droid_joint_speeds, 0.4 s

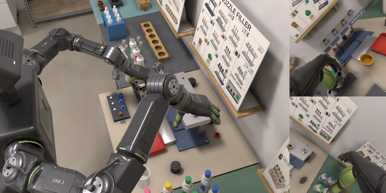R joints 122 43 -98 91 -94 79 -131, 554 -202 394, 0 0 -100, 100 0 0, 96, tips 15 -12 123, 21 106 124, 4 106 125, -13 107 122, -28 104 102. L joints 55 62 -61 117 51 -64 40, 485 241 117, 2 1 -100, -97 25 -2, 19, tips 16 -30 124, 25 -63 125, 6 -64 125, -10 -43 56, -22 -42 51. Torso joints 384. Base. Camera 287 -735 1151, 15 66 -74, 96 -27 -5

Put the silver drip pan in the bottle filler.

[0.00, 0.00, 0.00, 0.00, 0.00, 0.00, 0.00, 0.00, 0.000, 0.000, 0.000, 0.000, 0.000, 0.000, 0.000, 0.000, 0.000, 0.000, 0.000, 0.000, 0.000, 0.000, 0.000, -0.02, 0.00, -0.01, 0.01, -0.04, 0.02, 0.01, 0.96, -0.003, 0.000, 0.000, 0.000, 0.000, 0.000, 0.000, 0.000, 0.000, 0.000, 0.000, 0.000, 0.000, 0.000, 0.000, 0.000, 0.000, 0.000, 0.000]
